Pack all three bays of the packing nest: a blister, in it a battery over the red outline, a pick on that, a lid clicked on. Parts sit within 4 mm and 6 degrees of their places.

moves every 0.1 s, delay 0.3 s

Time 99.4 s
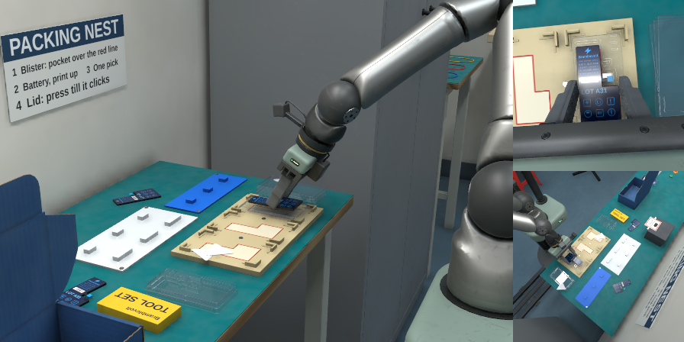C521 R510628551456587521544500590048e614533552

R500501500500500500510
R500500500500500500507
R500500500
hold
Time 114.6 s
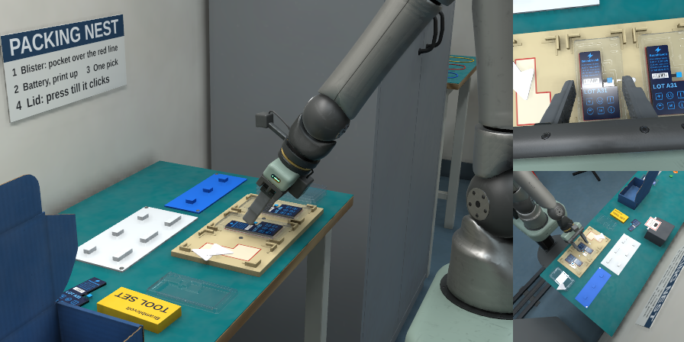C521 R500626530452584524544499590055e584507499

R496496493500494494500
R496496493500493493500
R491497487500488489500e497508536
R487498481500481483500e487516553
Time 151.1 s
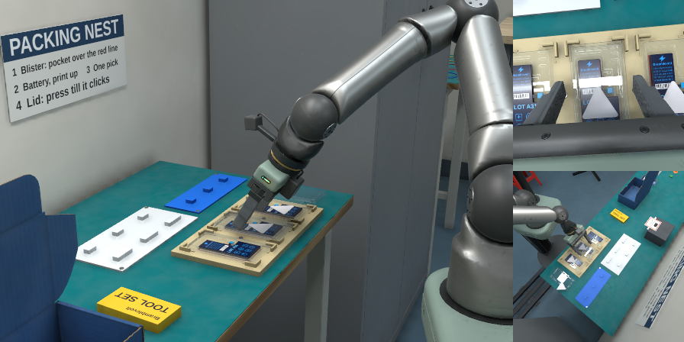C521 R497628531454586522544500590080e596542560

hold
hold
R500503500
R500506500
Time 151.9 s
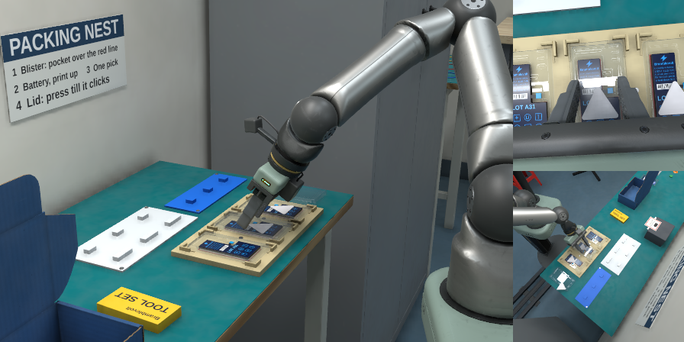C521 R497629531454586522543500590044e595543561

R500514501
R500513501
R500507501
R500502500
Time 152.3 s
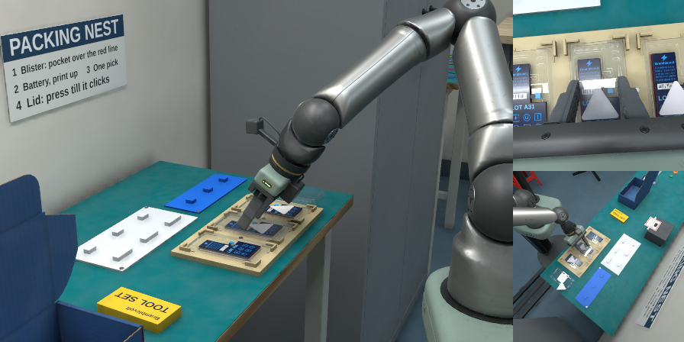C521 R497630531453585523543500590044e595543561

R500501500
hold
hold
R500493500
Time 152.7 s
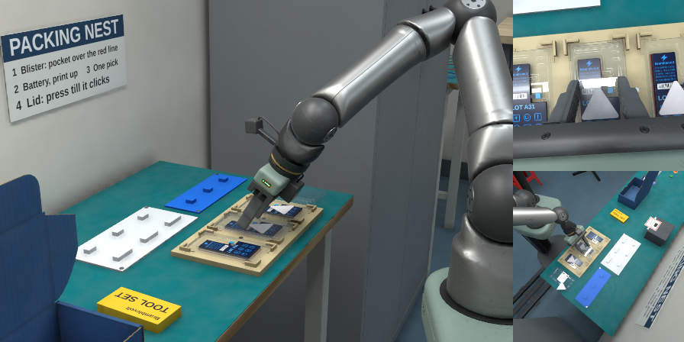C521 R497630531454586522544500590044e595543561

R501484504499501499506
R507480519496503497500e522501500
R512481536493506494500e531510505
R516488547490508492500e530516508
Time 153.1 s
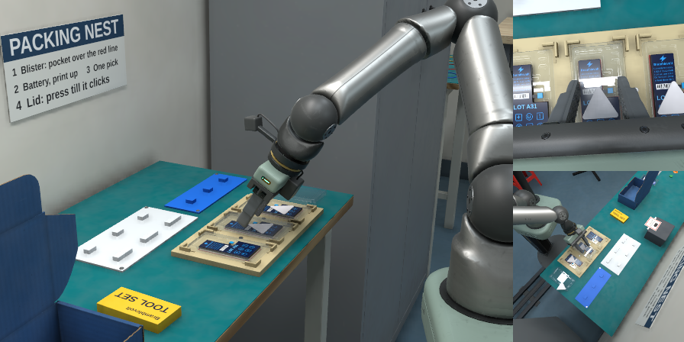C521 R497628531454586522544500590045e595543560

R518495551489509491500e523519510
R519500553488510489500e515518510
R519502553488511488500e506516509
R519502553490511488500e501514509
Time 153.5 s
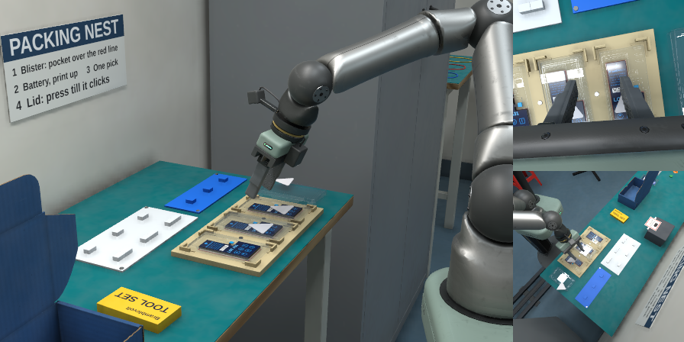C521 R501621545463591517551505586050e607546562

R519502553491511489500e496512508
R517503549492509490500e493511507
R515502543494507491500e492509506
R511501531497505494500
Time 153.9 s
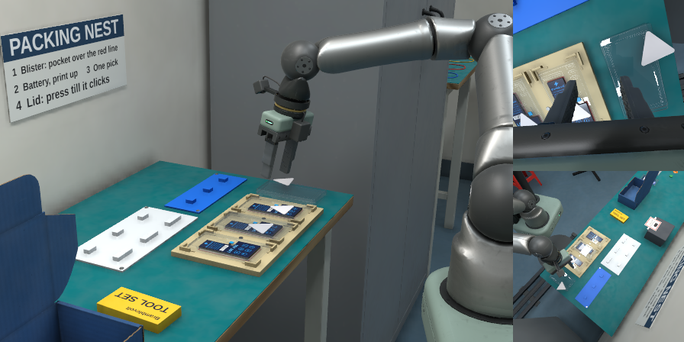C521 R510621569481598504565509575050e611553566

R506501519499503497500
R503501509
hold
hold
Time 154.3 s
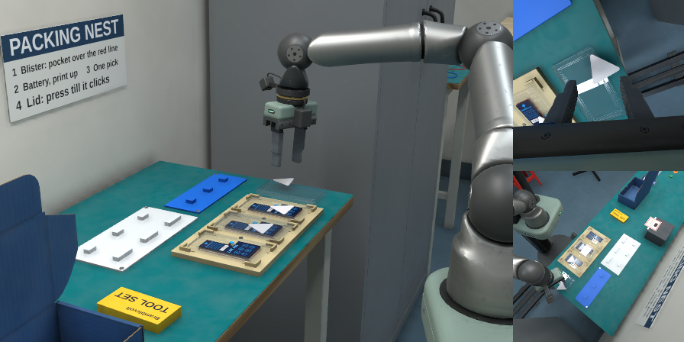C521 R517622588494600495574508566050e608557569

hold
R499508500
R500517499
R500520499
R500519500
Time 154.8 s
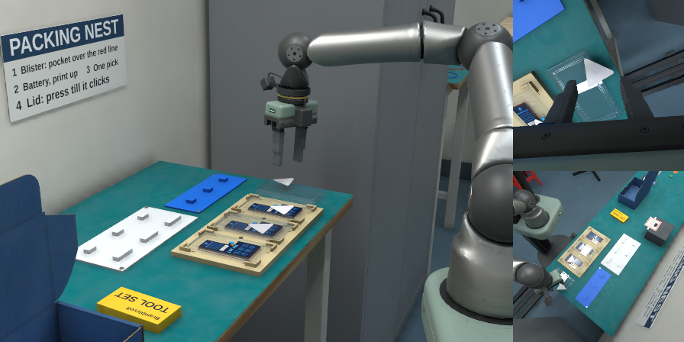C521 R517622589494600496575507566050e608558569

R500516500
R500511500
R500506500
hold
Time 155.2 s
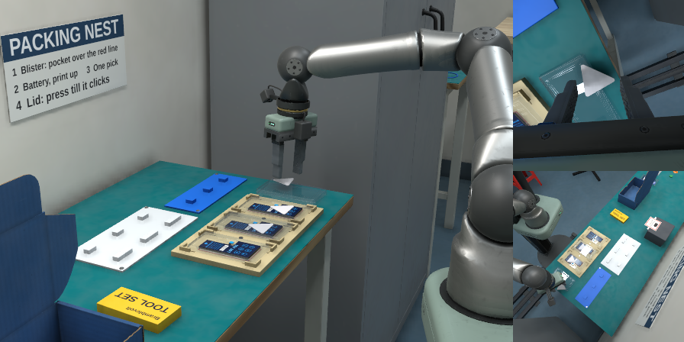C521 R517630589494600496575507566050e607561571

R500502500500500499484
hold
hold
R500502500500500500500
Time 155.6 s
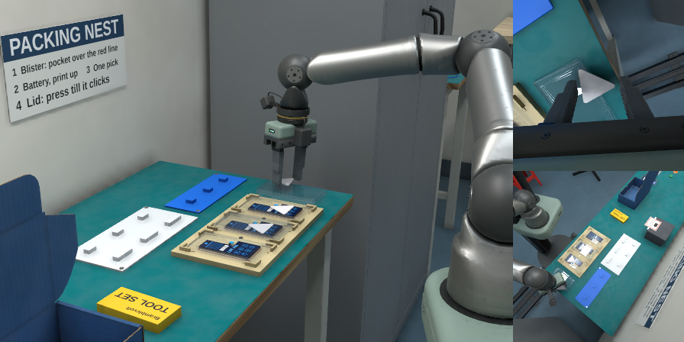C521 R517633589494600496575507566050e607562571

R500502500
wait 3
R501501500
hold
hold
R500501500
hold
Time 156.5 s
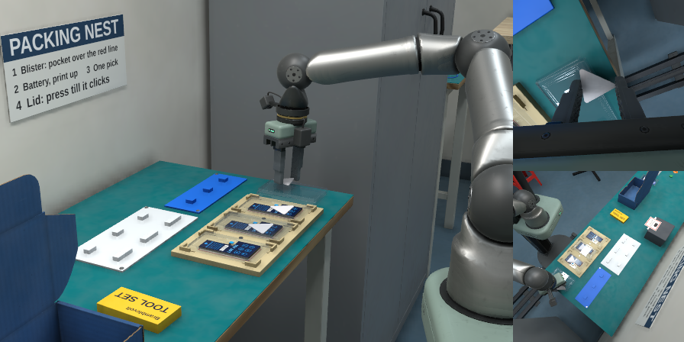C521 R517633589494600495575507566039e607562571

R500500500
R500493500e500500500
R499485498
R496478486
R492474471500501500500
R488479459500502500500
R486487453500502500500e491484493
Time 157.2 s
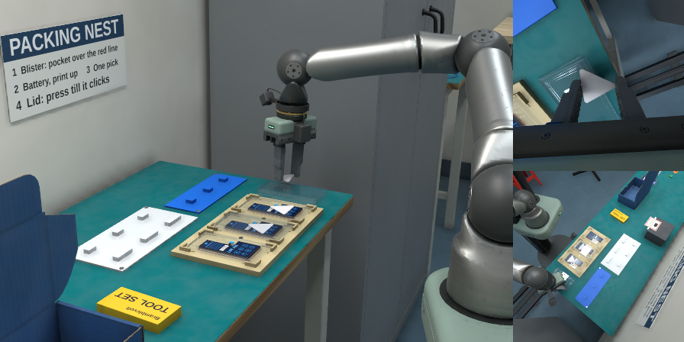C521 R517630589495600496575507566039e607561571

R485493450499502500500e488487494
R485495449499503500500e485486493
R485497448500503500500e482486492
R485499449500502500500e480487492
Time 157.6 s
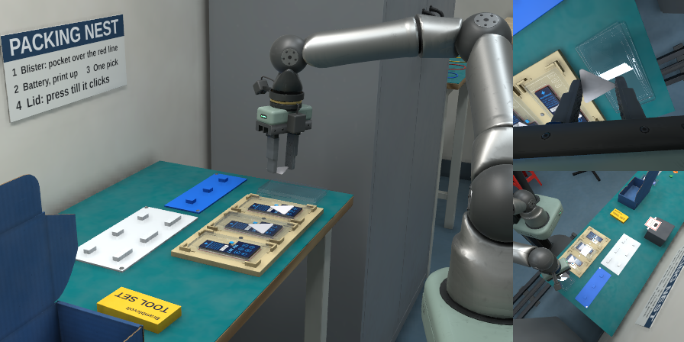C521 R512621572495600496576506565039e605553567

R485501449499502500500e478488492
R485502449499503500500e475488492
R485504449500503500500e473489491
R485506449500502500500e470490489
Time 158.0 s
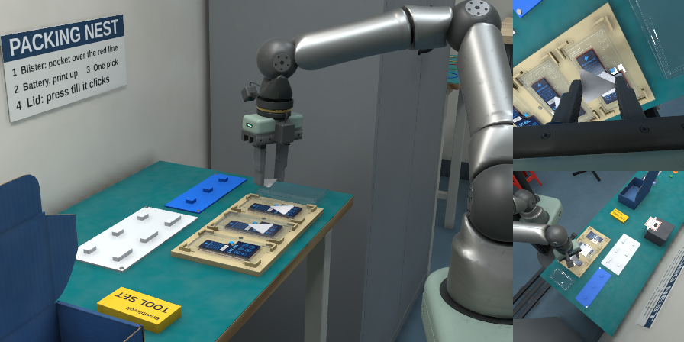C521 R506619550495600497579506561039e597546563

R485508451499502501500e469491489
R486510454499502501500e468493489
R489513462500502500500e471496490
R492513471e476499492
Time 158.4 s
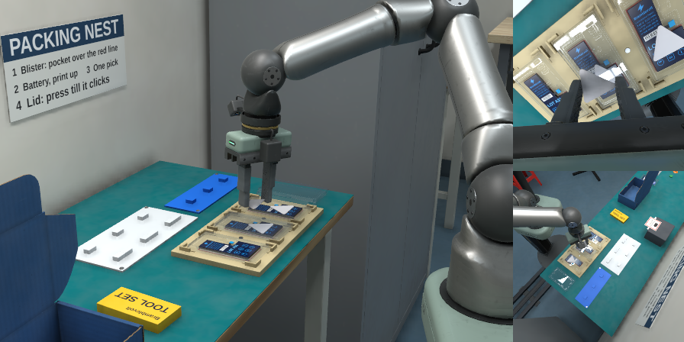C521 R499621527495600497581506558039e585541559

R495511483
R498510492
hold
hold
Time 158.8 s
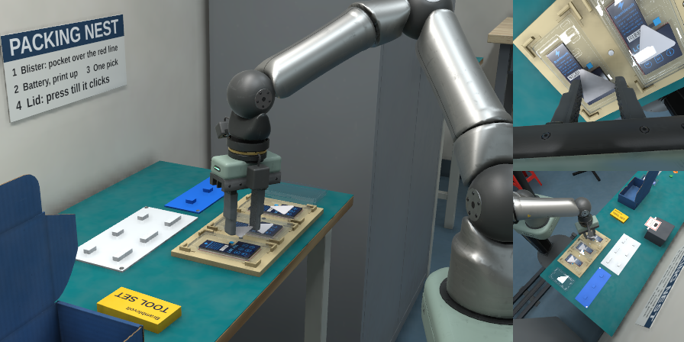C521 R494626510494600497583506556039e572539554

R500500501
hold
R500501500
R500503500
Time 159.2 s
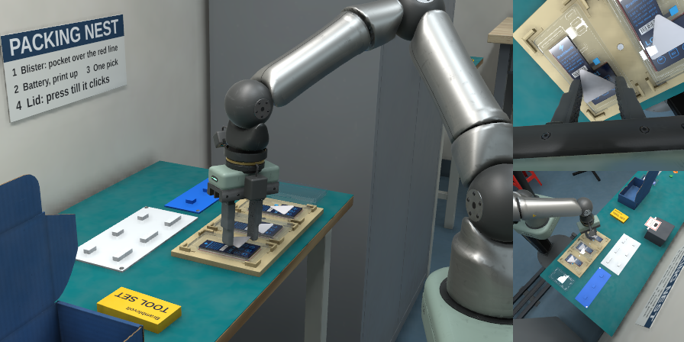C521 R494629508494600496583507556039e570539554

R500505500
R500504500
R500501500499500500510
R500500500499500500507
hold
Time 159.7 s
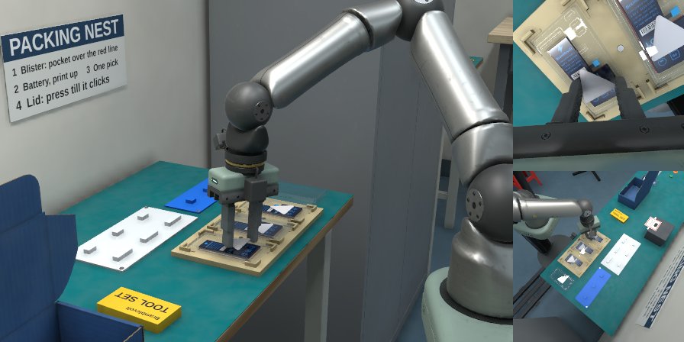C521 R493630508494600496583507556039e569540554

hold
hold
hold
R500492500
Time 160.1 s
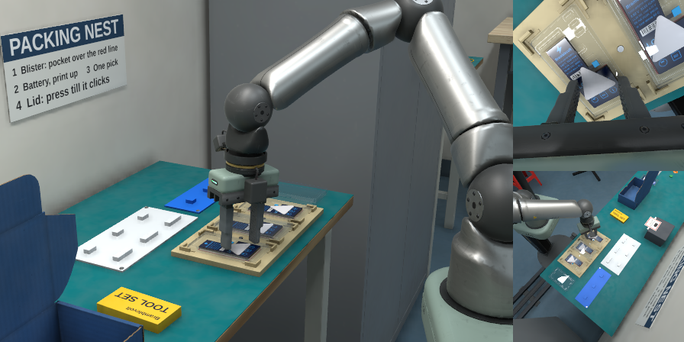C521 R494631508494600496583507556046e569540554

R501484503501499501540
R508481519503497503500
R514483536504494505500e540498508
R518489546506491507500e548503512
R519496551508490509500e552506511
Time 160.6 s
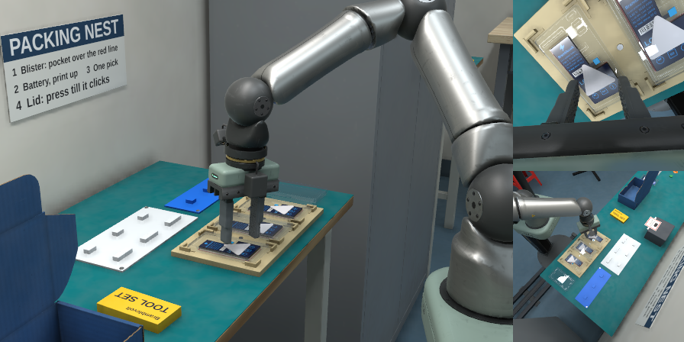C521 R494627508494600496582507556050e571539554

R520499552509489509500e553509509
R520501553509489509500e552512507
R520502553510489509500e551514505
R520502553511489508500e550516503
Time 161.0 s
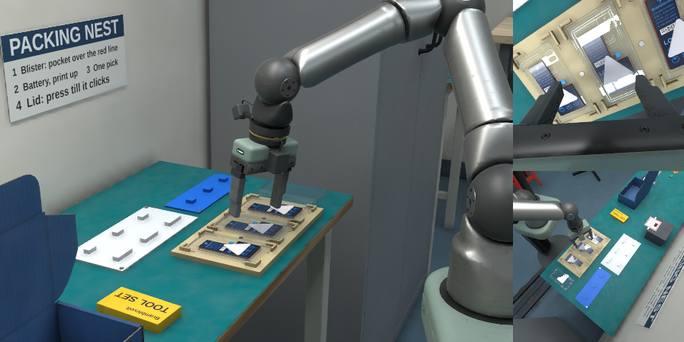C521 R501622527483599504574510567086e591539558

R520502552511489508500e547519500
R519502552511490507500e545521499
R519502549510492506500e539520498
R517502543508494505500e532518497
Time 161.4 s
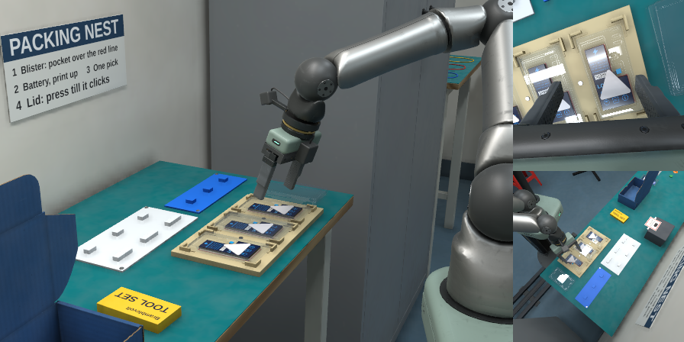C521 R509622548470595512561509578086e614546560

R512501531505496503500e522513498
R507500518503498501500e512508499
R503500508
hold
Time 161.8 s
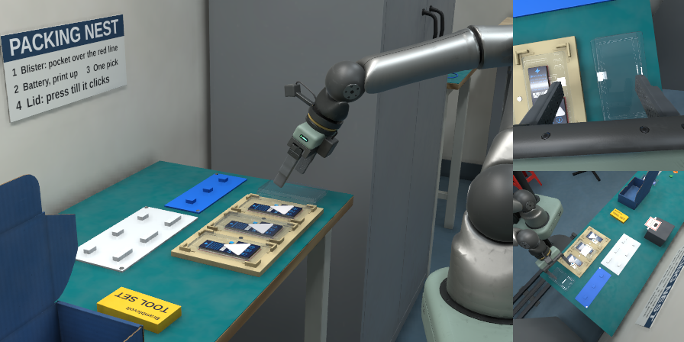C521 R518623572457588522548502588086e632555560

hold
hold
R497507502500500501500
R495514504
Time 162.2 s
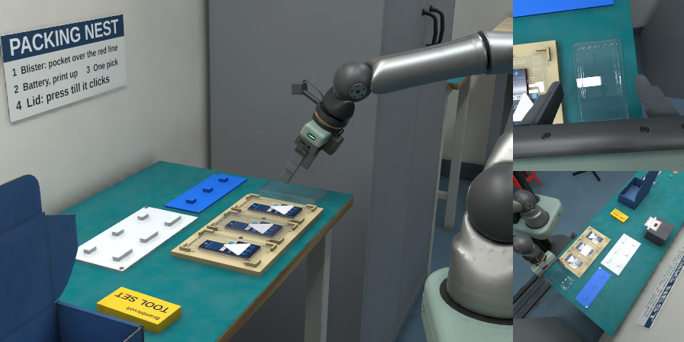C521 R520623577456587523546500589086e635557559

R495516505500499500500
R497515504
R498513502
R500509500
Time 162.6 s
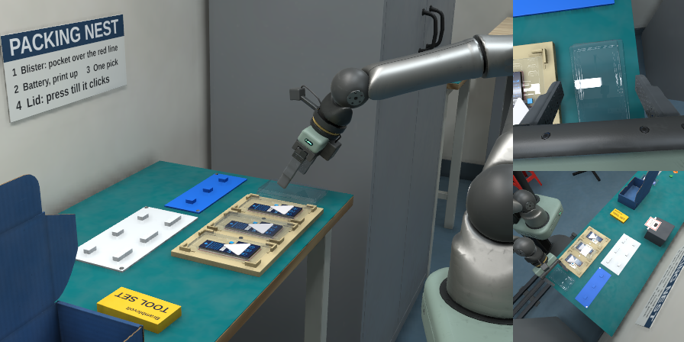C521 R518627578455586523546500589086e633558561

hold
R500501500
hold
R500500500500500500483
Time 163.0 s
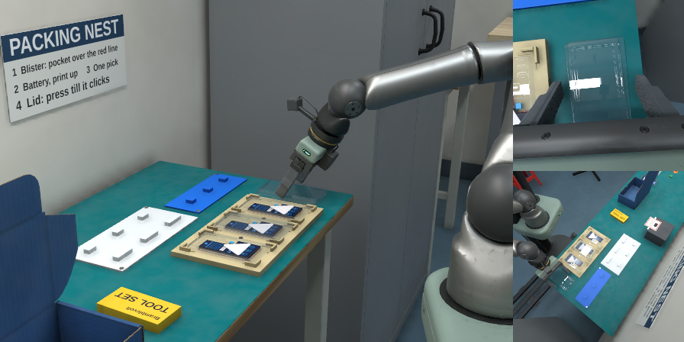C521 R518632579455586523545500589086e632560563

hold
hold
hold
hold
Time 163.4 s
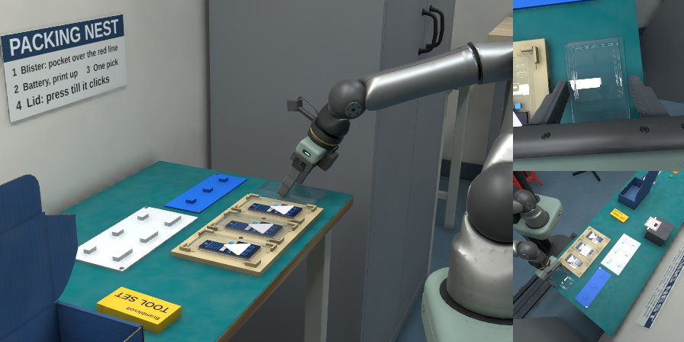C521 R518632579455586523545500589072e632560563

hold
R500494500
R499486499
R497477492e500491495
R494472483e498487494
R489477472e491484495
R485487464500499500500
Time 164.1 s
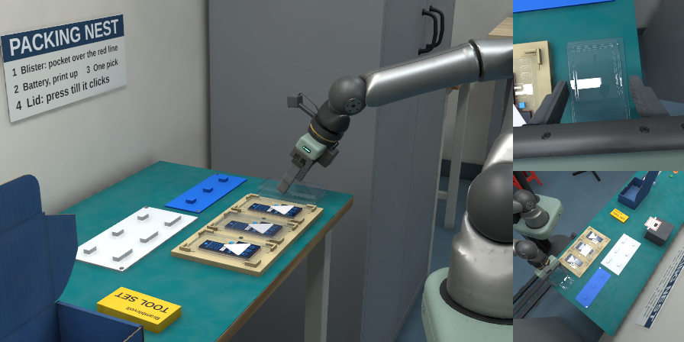C521 R517629579455586523545500589072e632559562

R484498460
R485505461499499500500
R488511469e480494504
R492514478
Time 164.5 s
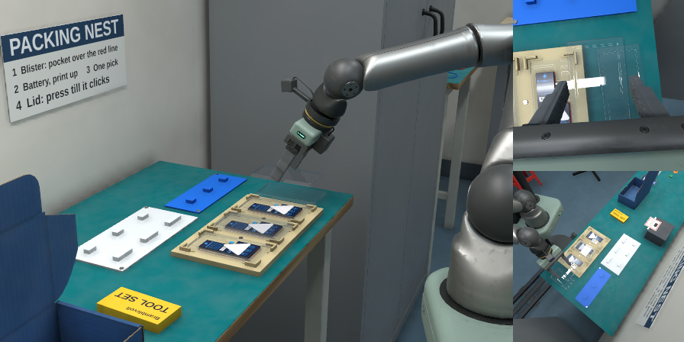C521 R513620567455586523545500589072e628552560

R496513488500499500500
R498509495
R499505499
hold
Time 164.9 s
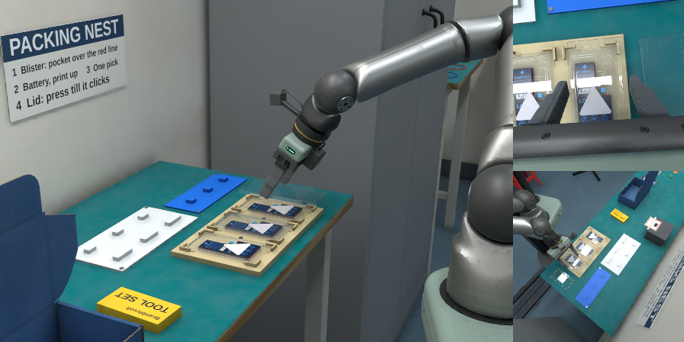C521 R508623554455587522544500590072e619548560

hold
hold
R500503501496500500500
R500505502493500500500
R500506502495500500500
